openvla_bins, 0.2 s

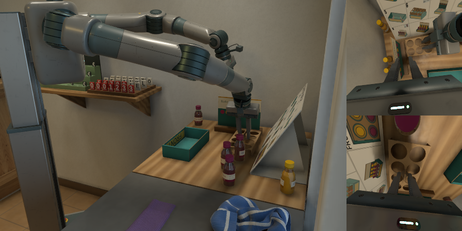R 316 88 1301, 19 78 59, -90 -11 43, 26. L 292 -107 1362, 37 89 28, -43 43 -79, 32. Base. Camera 561, -4 -95 -32

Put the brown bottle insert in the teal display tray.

128 128 128 128 128 128 0 128 128 128 128 128 128 63 128 128 128
